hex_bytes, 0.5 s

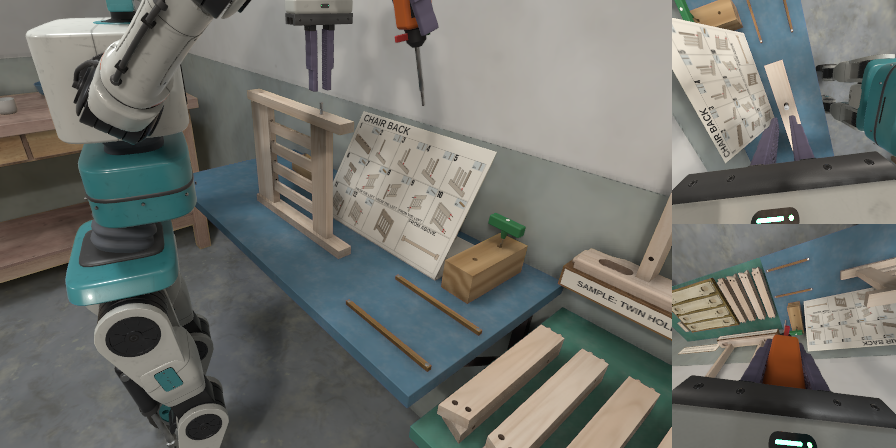R 119 44 666, 43 90 4, -26 8 96, 42. L -33 182 944, 0 100 0, -88 0 -48, 20. Base. Camera 563, 0 49 87, 100 -1 0

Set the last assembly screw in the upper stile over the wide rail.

800800800800800800C052ED60E93982E808764D71800800800
